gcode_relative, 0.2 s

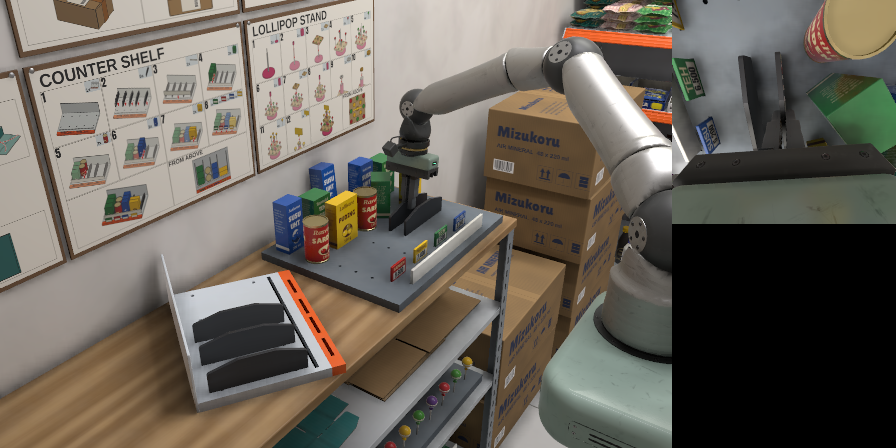R 626 -260 59, 1 11 -99, 100 0 1, 5. Base. Camera -77 885 688, 56 -69 -45, -79 -61 -3

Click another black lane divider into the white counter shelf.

G91 G1 X0.0 Y0.7 Z16.5 A0.0 B0.0 C0.0 S0.0
